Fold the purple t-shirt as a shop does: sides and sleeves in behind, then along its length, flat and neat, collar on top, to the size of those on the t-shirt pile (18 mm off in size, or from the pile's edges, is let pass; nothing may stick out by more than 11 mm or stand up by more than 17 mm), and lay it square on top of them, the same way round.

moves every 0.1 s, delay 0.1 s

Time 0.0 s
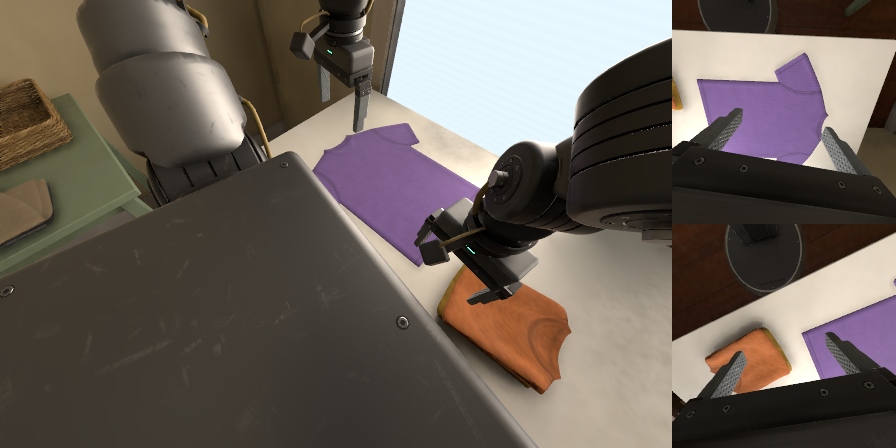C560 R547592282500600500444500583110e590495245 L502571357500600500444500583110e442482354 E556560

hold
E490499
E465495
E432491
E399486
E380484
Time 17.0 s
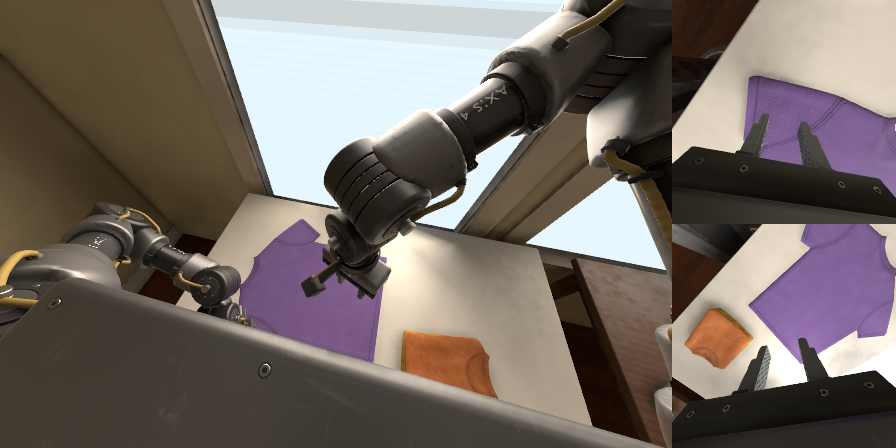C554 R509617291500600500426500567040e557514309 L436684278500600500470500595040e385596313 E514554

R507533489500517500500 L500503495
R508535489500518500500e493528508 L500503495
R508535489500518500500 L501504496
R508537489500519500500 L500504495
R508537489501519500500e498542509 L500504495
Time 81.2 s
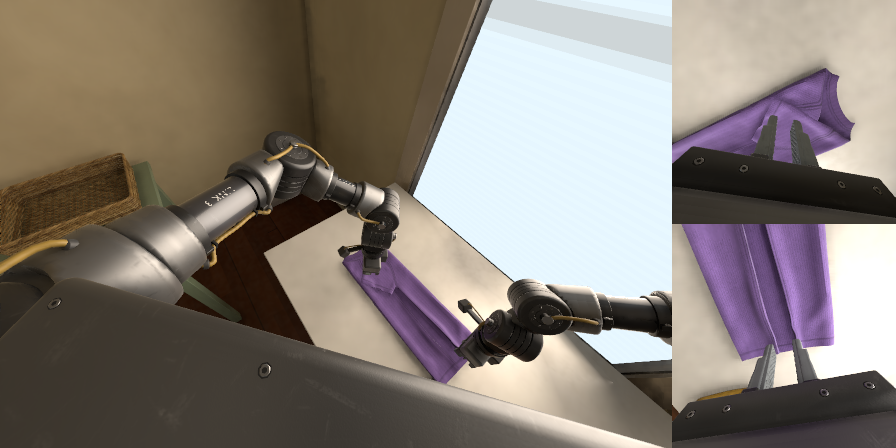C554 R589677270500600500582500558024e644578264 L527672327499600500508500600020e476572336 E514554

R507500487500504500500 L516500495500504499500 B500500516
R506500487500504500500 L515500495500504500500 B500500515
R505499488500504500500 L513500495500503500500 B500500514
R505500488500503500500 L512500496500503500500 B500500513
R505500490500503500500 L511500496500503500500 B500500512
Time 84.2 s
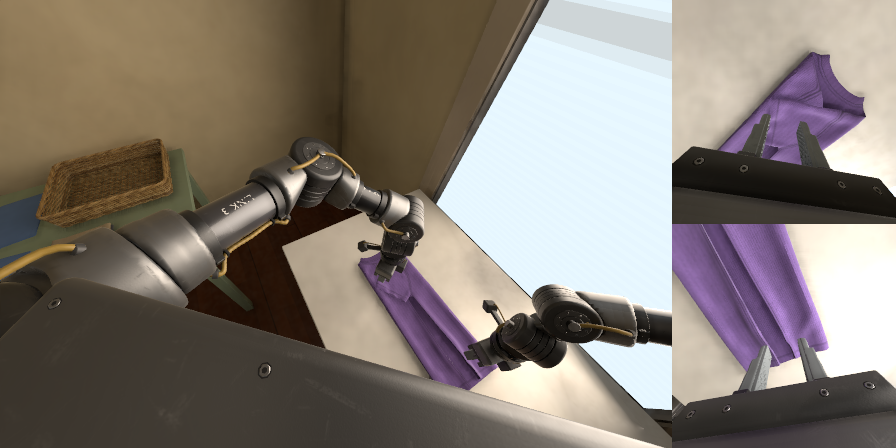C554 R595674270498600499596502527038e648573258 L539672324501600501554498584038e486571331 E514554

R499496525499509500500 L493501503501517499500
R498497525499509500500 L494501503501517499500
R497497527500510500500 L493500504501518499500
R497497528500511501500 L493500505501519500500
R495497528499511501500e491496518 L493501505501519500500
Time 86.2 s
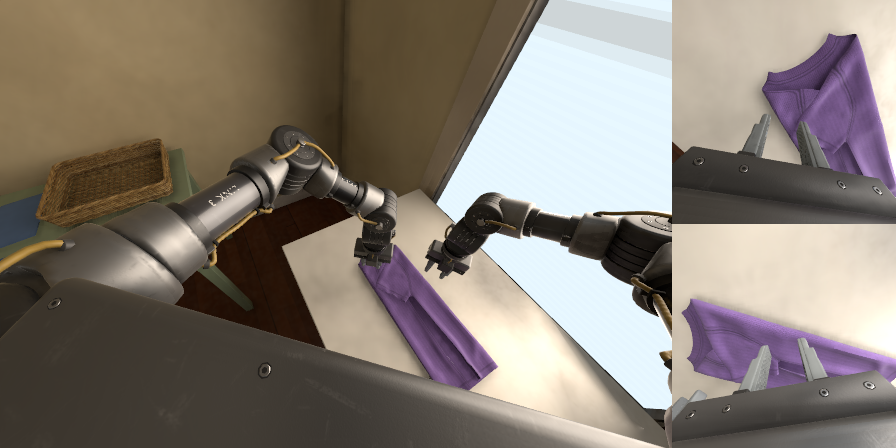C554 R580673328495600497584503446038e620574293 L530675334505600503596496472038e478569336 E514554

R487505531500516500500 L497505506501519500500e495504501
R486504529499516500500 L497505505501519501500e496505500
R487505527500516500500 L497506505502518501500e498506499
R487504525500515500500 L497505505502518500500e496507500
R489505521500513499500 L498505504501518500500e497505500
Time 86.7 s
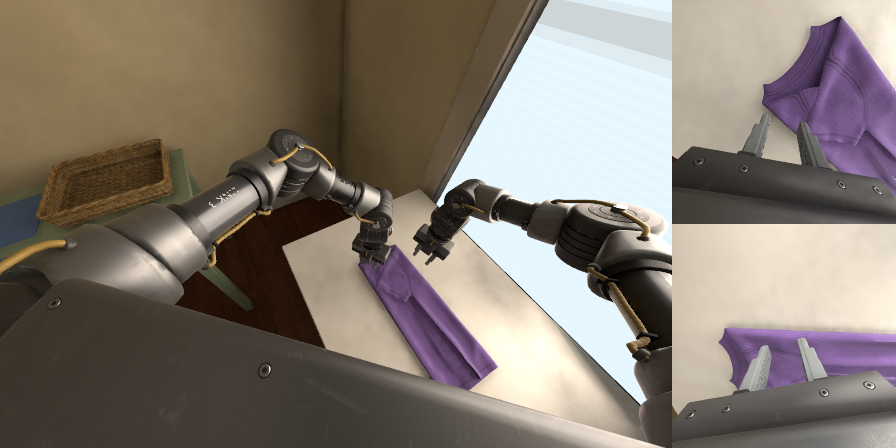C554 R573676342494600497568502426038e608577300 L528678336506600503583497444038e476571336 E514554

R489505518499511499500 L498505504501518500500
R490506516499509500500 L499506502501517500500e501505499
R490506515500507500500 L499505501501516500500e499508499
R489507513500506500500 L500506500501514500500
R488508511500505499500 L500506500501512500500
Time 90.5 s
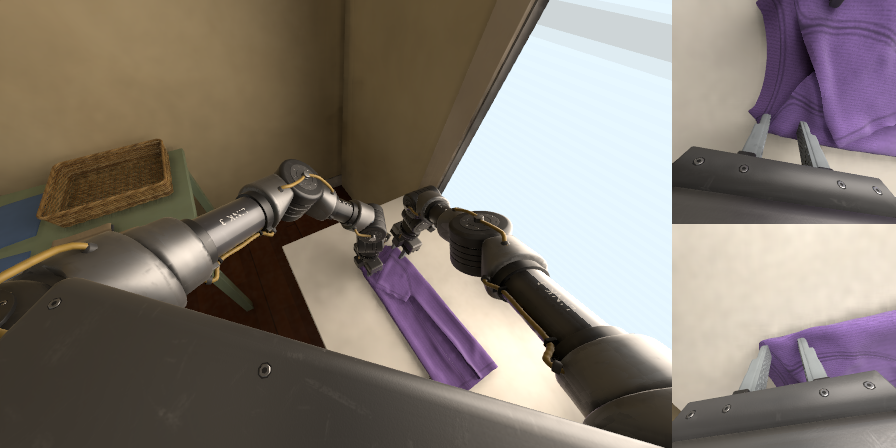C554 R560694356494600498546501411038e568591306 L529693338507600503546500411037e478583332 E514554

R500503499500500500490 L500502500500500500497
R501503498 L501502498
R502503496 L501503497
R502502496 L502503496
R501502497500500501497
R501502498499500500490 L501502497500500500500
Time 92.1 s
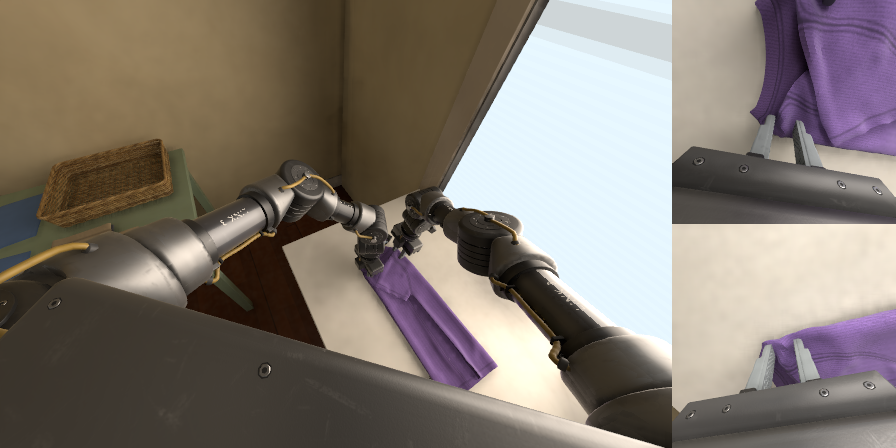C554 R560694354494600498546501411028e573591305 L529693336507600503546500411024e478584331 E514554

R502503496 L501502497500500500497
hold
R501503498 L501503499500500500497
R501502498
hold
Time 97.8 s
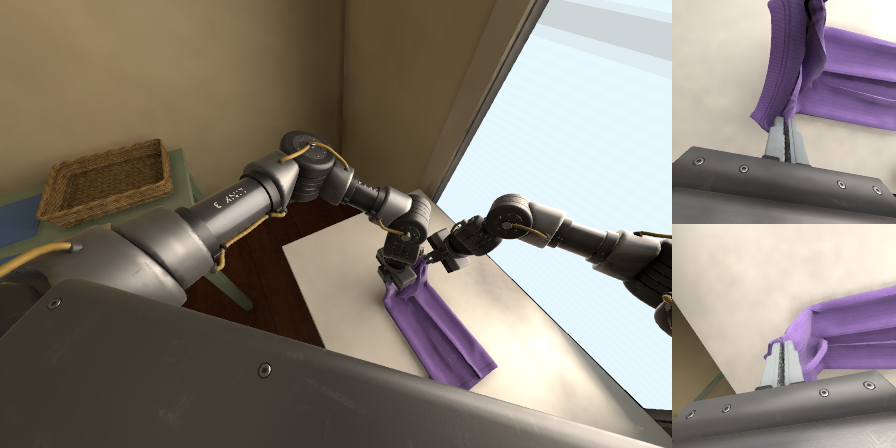C554 R574661330481596522543528414004e634577278 L542662313508600500546497411004e485568332 E514554

R507488486506500503500 L508488486499500500500
R508488485506500503500 L508488486499500500500
R509488485505500503500 L508488485
R509488484504500503500 L508488485499500500500
R509488484503500502505 L508488484
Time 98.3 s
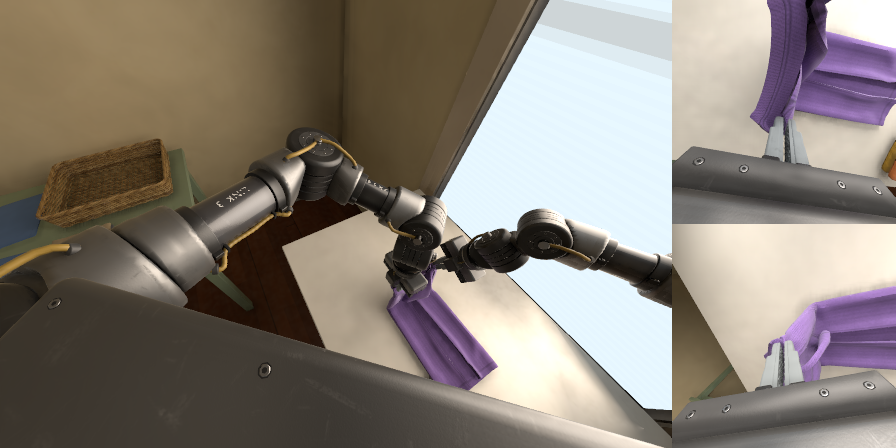C554 R577655323477592530542537417004e643576267 L546656306508600499546496411004e490565330 E514554

R509489483503500502500 L509488483
R509490484 L509489484
R506493489 L506493489
R502496495
hold
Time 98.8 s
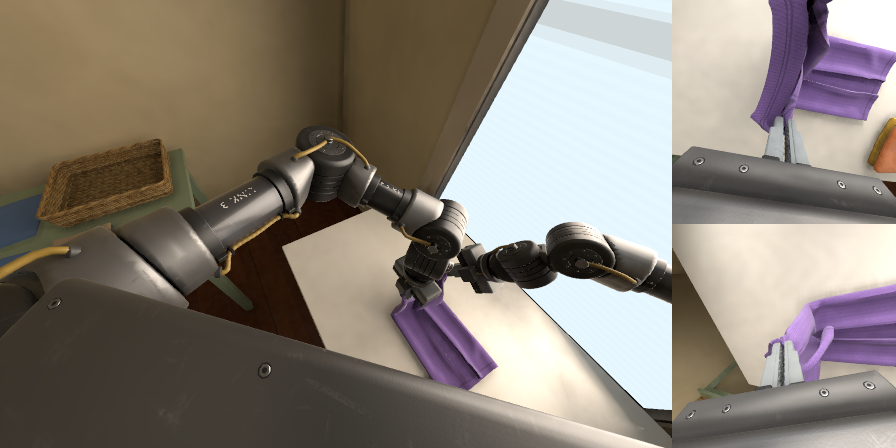C554 R581651317475591533541541419004e648573260 L550651300508600499546495411004e494563328 E514554

L499500501499500499500
hold
hold
hold
hold
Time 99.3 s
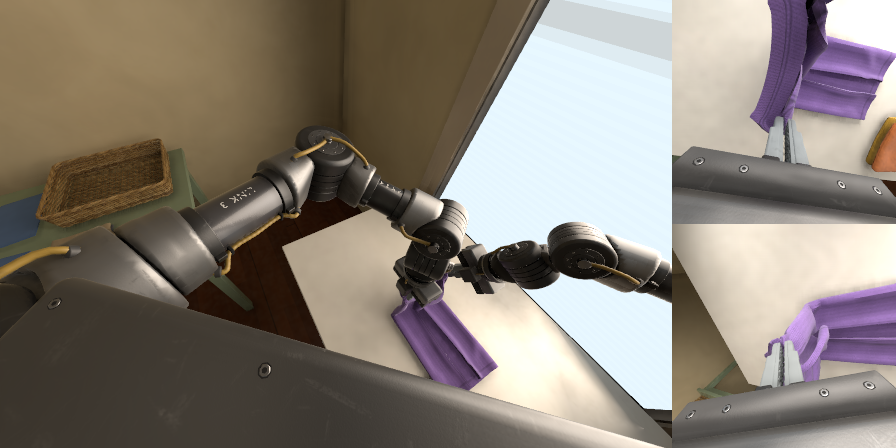C554 R581651317475591533541541418004e648573259 L550651300509600498546494411004e493563328 E514554

R500500500
hold
hold
L500500500
hold
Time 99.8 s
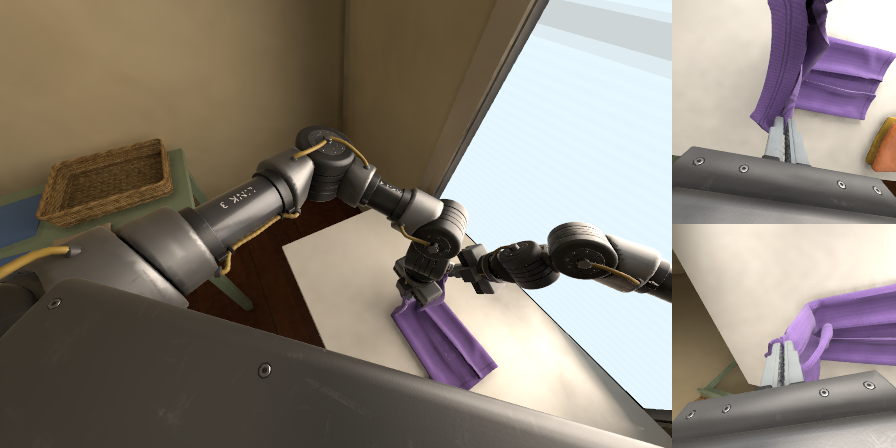C554 R581651317475591533541541418004e648573259 L550651300509600498546494411004e493563328 E514554

hold
hold
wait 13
R499500501500501497500 L499503501501500498500
R497500502500501495500 L498505502502500496500
R495500504499501493500 L496508504503500495500
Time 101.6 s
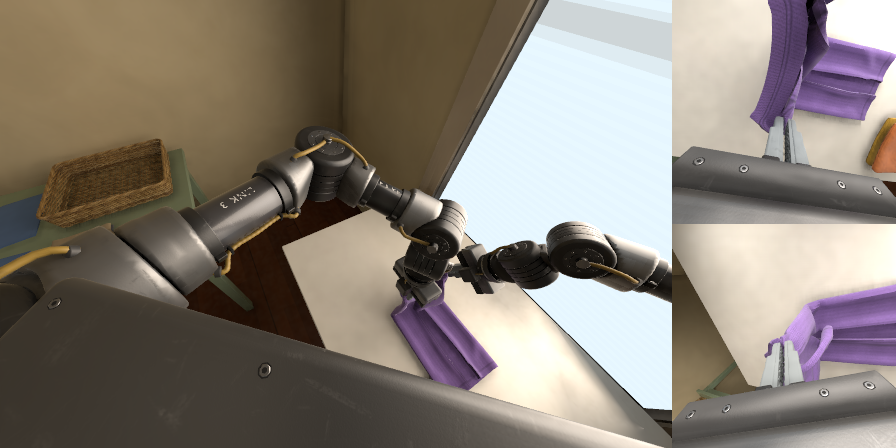C554 R581651317478592533541540418004e647573262 L549652300511599499546494411004e492564329 E514554

R494501505499501492500e486496527 L495509505504500494500
R494501505499502490500 L495511506504500493500
R494501505499502489500 L495512506504500492500
R493501506499502489500 L494512506504500491500
R493502507499502489500e472491539 L493513507505500491500
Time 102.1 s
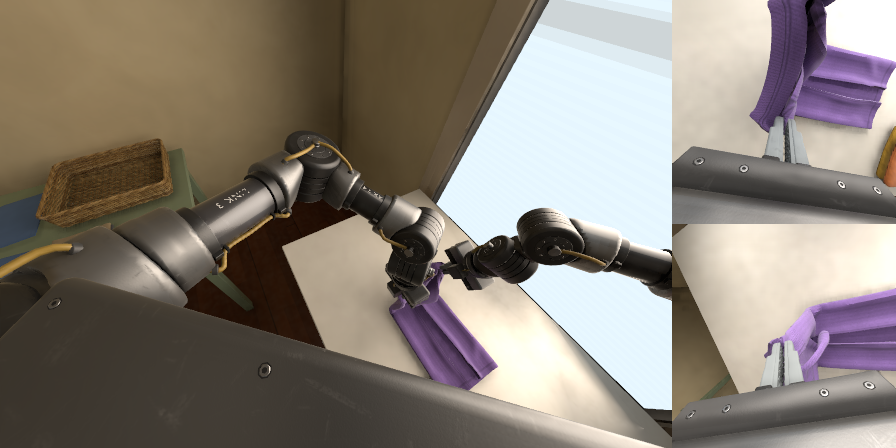C554 R578651319492594532545532416004e639572275 L547657303522597505545495411004e486569332 E514554

R492503508499502488500e468486543 L493514509505499490500
R491503508499502487500e461481547 L493515509505500490500
R490503509499502486500e454481548 L493516510505500490500
R490503509499502486500e450482545 L493516510505500490500
R489504510498502487500e448482541 L492517511504500490500
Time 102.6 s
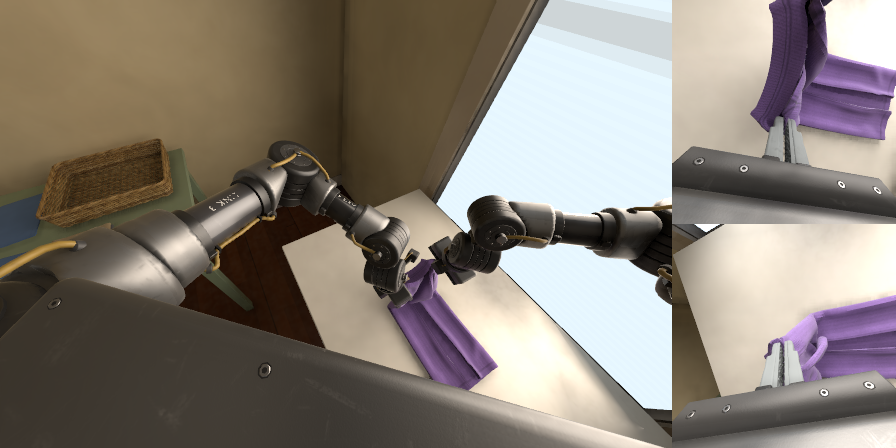C554 R574653323513594531547522415004e621564296 L545665307537592513545495411004e474577335 E514554

R488505509497503488500e446484536 L491518511503500491500
R487506510497503488500e444487532 L491518512503500491500
R486507510497502488500e442489528 L491518513503500491500
R486509511497502488500e442491524 L491518514503500491500
R486509511497502489500e445492519 L490518513503500491500
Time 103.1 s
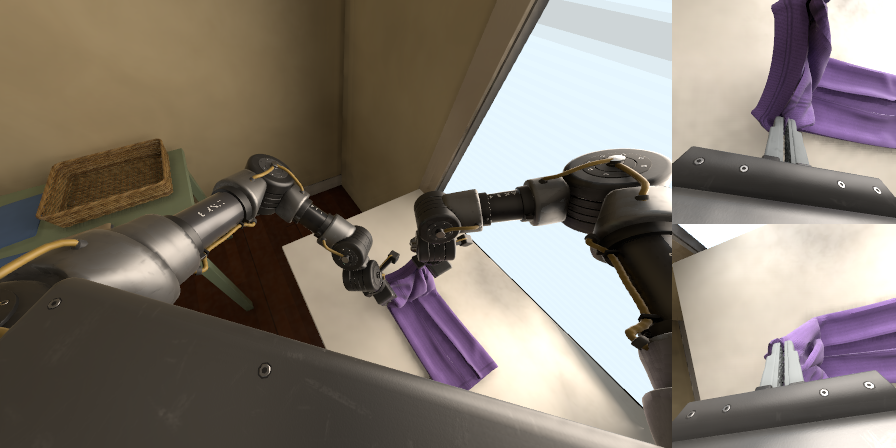C554 R568656328532591526547509412004e595558310 L541673313549585518544494410004e459586337 E514554

R487509511497502490500e445497514 L491518513503500492500
R489509511497502490500e450499510 L492517513502500492500
R491510511497501493500e458498507 L493515513
R493511511497501496500 L493514512
R494511511497501498500 L494513511e490509497
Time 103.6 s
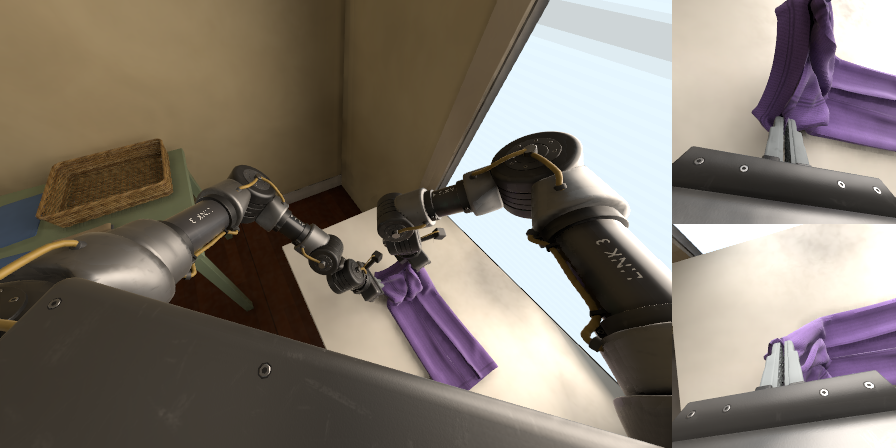C554 R563661333545587521545498411004e574557315 L537681319557580520543492410004e450591336 E514554

R495511511497501499500 L495512510e487512494
R495512510497501499500 L495511510501500500500e488511494
R495512509 L495510509
R495510508498500499500 L496509508
R497508507498500499500e495513498 L497508507
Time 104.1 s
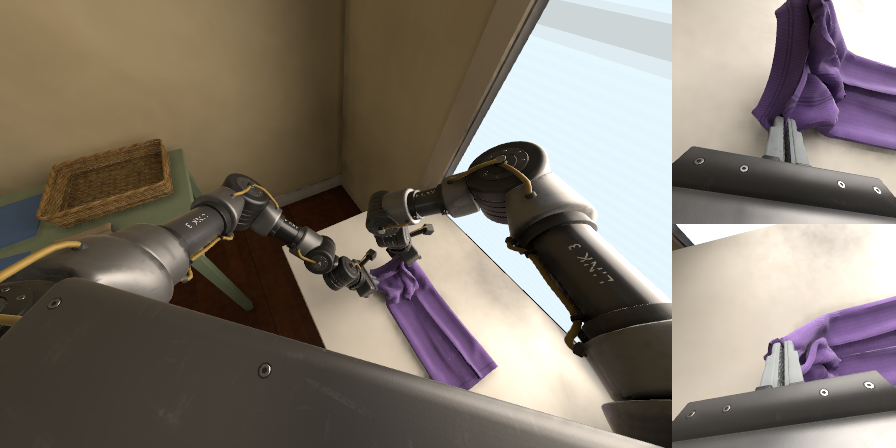C554 R561666338546587516544493410004e568563314 L534686324557579521543492410004e445596334 E514554

R499506504 L498505504
hold
L500500500
hold
hold
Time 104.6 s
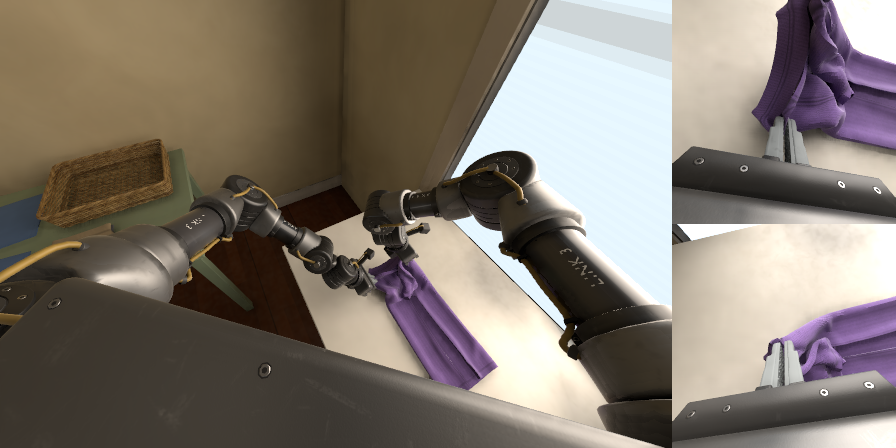C554 R560668339547587515544492410004e567565314 L534688325557579521543492410004e445596334 E514554

hold
R500501502500500501500 L500500502499500501500
R499502504499500502500 L499501503499500502500
R499504506499500503500 L498502505499500503500
R499505507499500504500 L497502505499500504500
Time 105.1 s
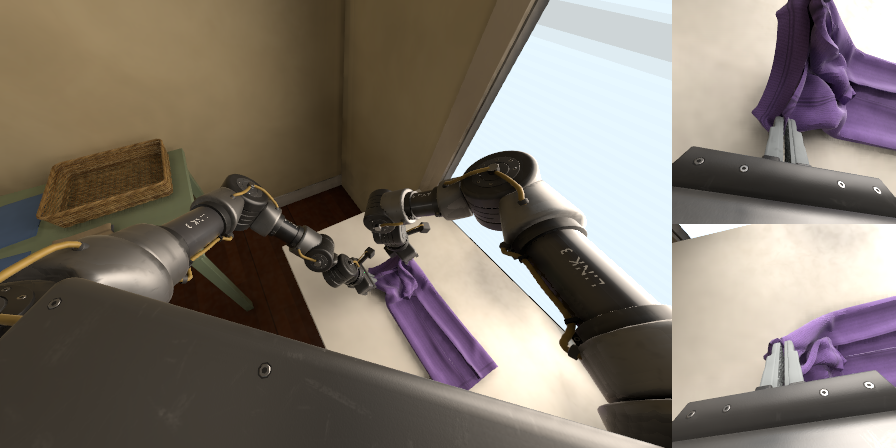C554 R560669340545588514544492411004e568566314 L533688326555581520543492410004e445596334 E514554

R500506508499500504500 L497502507499500505500
R500506508499500505500 L497502507498500505500
R500508508499500505500 L497503507498500506500
R499508508499500506500 L497502507498500506500
R499510509499500506500 L497502507498500506500
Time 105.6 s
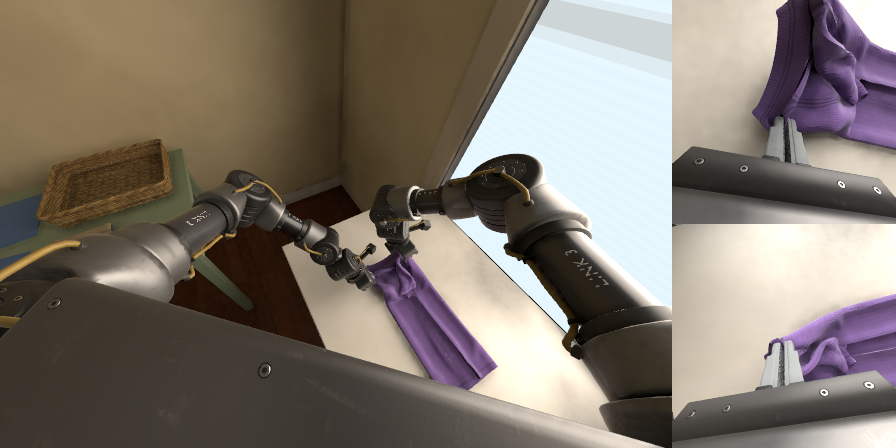C554 R560672344538592512544494411004e571567313 L532689329548586518544494410004e448593335 E514554

R500510508498500506500e509509498 L497502507498500506500
R500512508497500508500e517513495 L498502506497500508500
R500513508497499511500e521515495 L498501505497500510500
R501513508496500512500e522515493 L499501505496500512500
R502514507496500512500e518514493 L499501505496500513500
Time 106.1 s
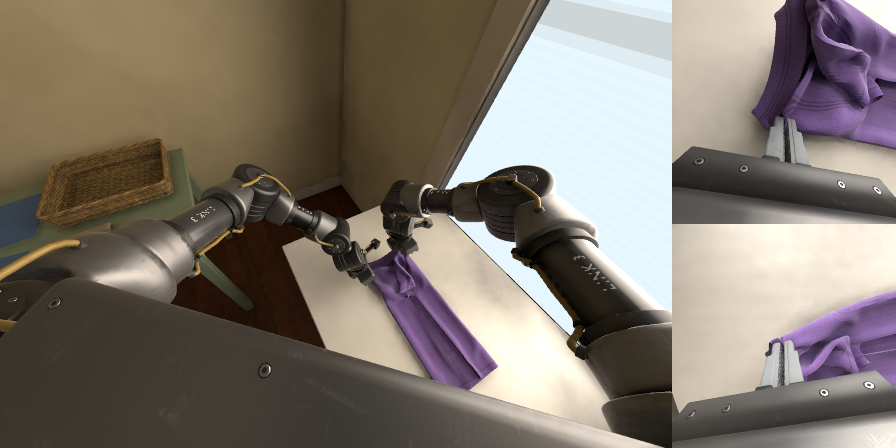C554 R560678348525597508545496411004e578572311 L531690332537592514545496411004e455590336 E514554

R501514507496500512500 L499500505496500513500
R501515507496500512500 L497500504496500512500
R500515506496500511500 L498500504496500511500
R501515505496500511500 L498500504496500511500
R501514505497500510500 L500500503496500510500
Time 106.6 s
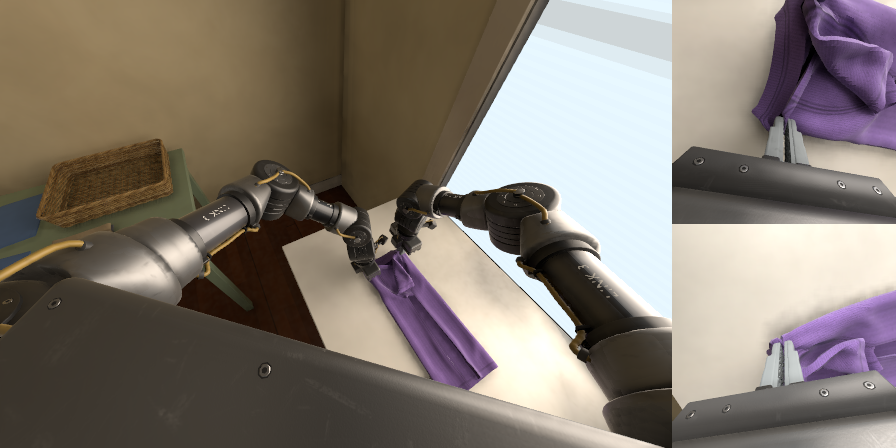C554 R560685351507600501546498411004e582578309 L530690334519598507545498411004e467586334 E514554

R502514504497500509500 L500500502497500510500
R501513503498500508500 L500500502497500508500
R501510503498500507500 L499500501498500507500
R500506502
R500502501
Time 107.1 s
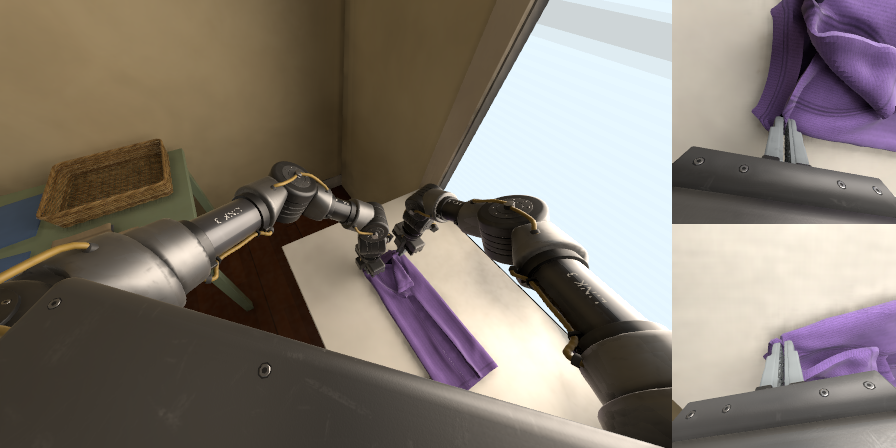C554 R561690353494600497546500411004e580584307 L530690335507600503546500411004e475585331 E514554

hold
hold
hold
R500502500 L500502500
R500506500 L500505500
R499508500 L500506500
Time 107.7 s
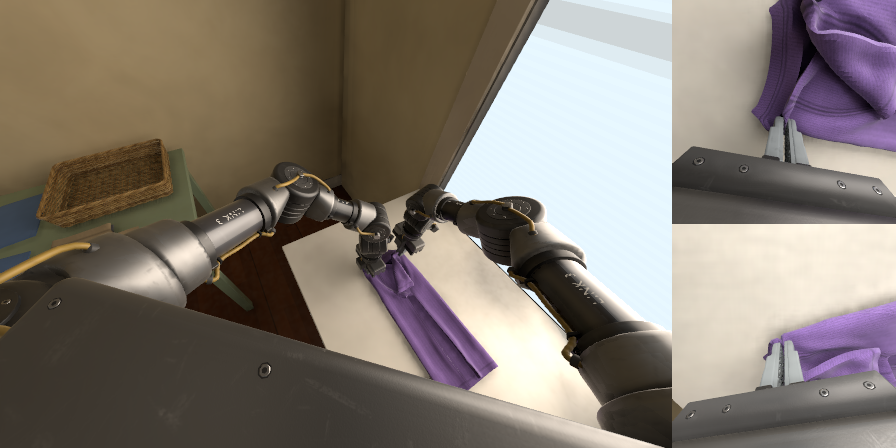C554 R561691353494600497546500411004e579584307 L530691335506600503546500411004e476586331 E514554

R499507500 L499505500
hold
R501500500 L500500500
hold
hold
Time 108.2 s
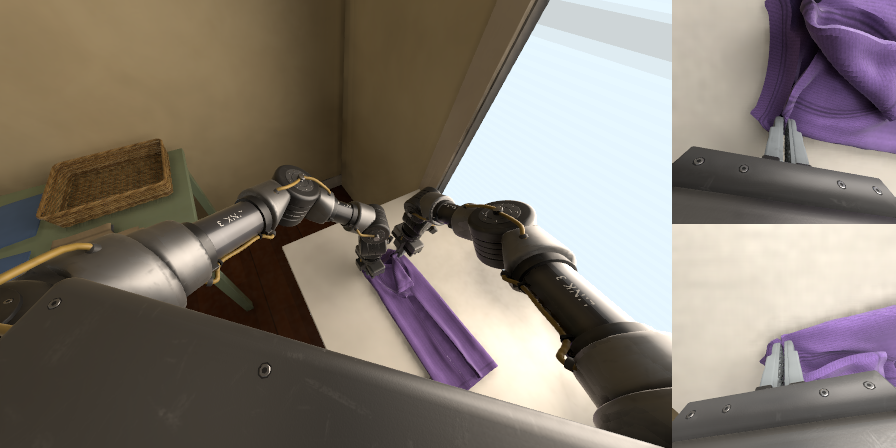C554 R561693353494600497546500411004e578586307 L530692335506600503546500411004e476586331 E514554

hold
hold
R499500502500500501517 L499500502500500500516
R498500504 L498500504
R497501505 L497501506
R497501504 L497500505
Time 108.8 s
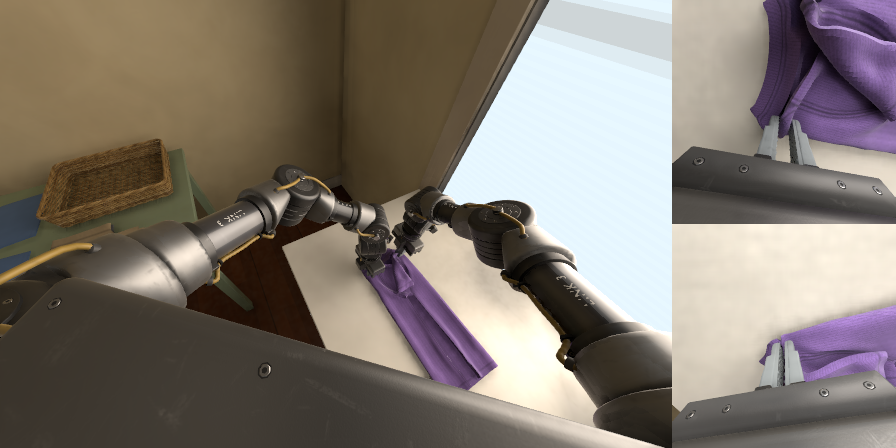C554 R560693354493600497546500411018e576586307 L529692336506600503546500411020e475586331 E514554

R498500503
hold
hold
hold
R500500500500500500517 L500500500500500500517
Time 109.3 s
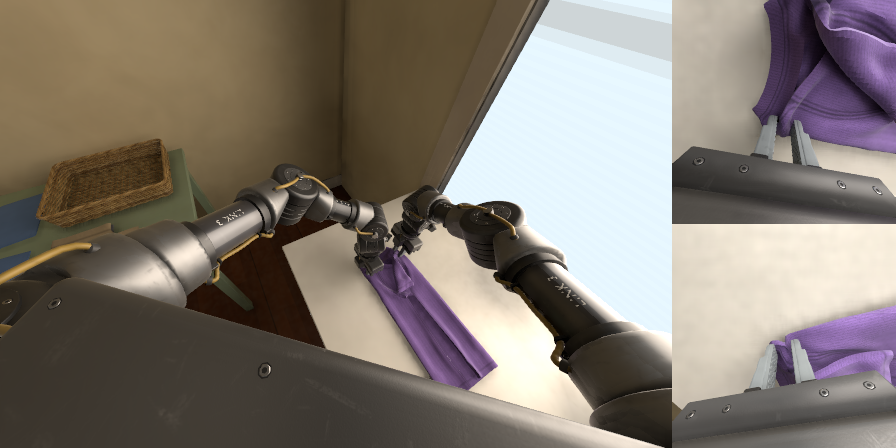C554 R560693355493600497546500411021e574587307 L529692337506600503546500411020e475586331 E514554

R498501503 L498501503
R497501505 L497501505
R496501505 L497501506
R498500504 L498500504
hold
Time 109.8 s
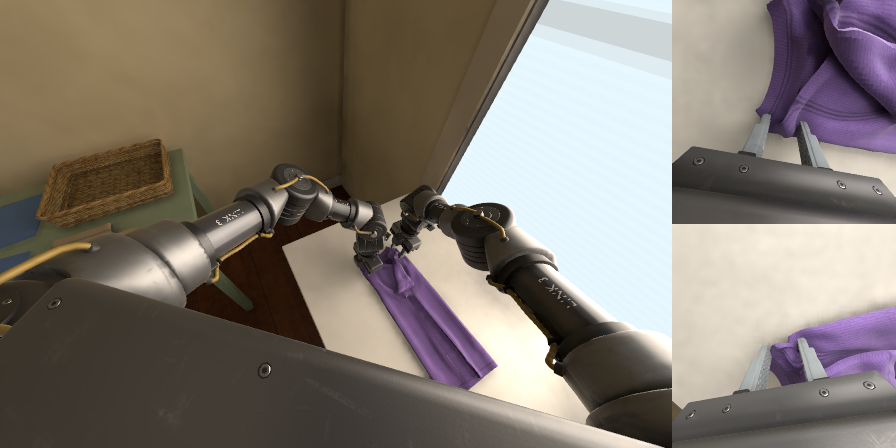C554 R559693356493600497546500411038e569588307 L528693338506600503546500411037e475586331 E514554

hold
hold
hold
hold
R500494500 L500495500
R500488500500500499500 L500490500
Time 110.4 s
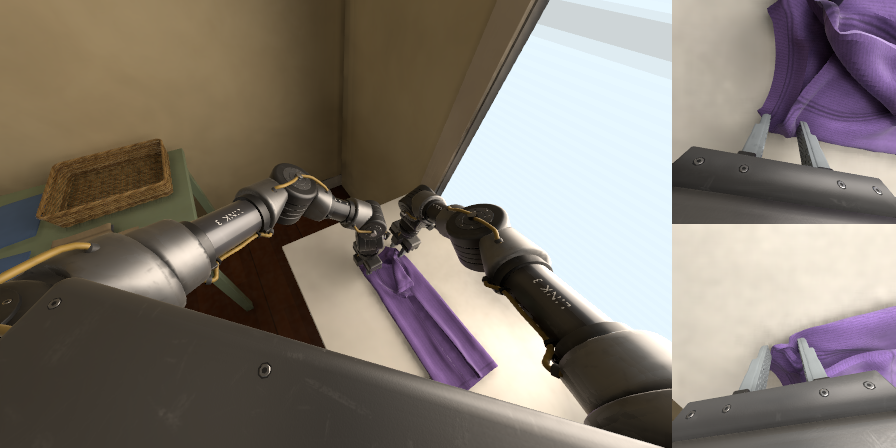C554 R559693356493600497546500411038e569588307 L528692338506600503546500411037e475586332 E514554

R501482500 L500485500500499501500
R500480499 L500483499
R503478498 L500481498
R505478496500499500500 L500480497500499500500
R509478493 L500481495
